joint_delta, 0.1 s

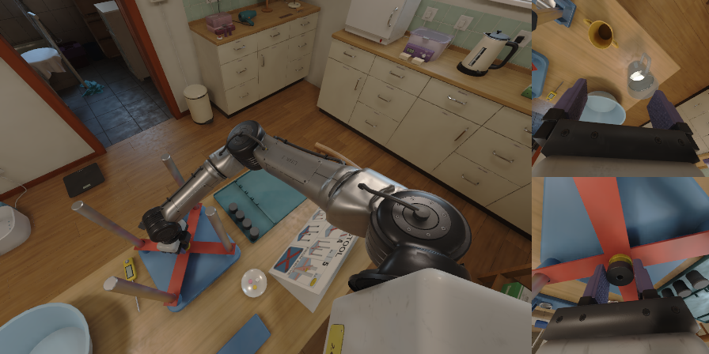R joints 74 30 -106 85 77 -65 -137, 537 -159 108, 0 0 -100, 28 -96 0, 39. L joints 66 75 -72 133 82 -90 58, 360 330 310, 0 0 -100, 0 100 0, 94. Torso joints 549. Base. Camera 188 -67 808, 22 -54 -81, -92 -38 0

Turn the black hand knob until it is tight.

R500500500500500500501488 B500500500
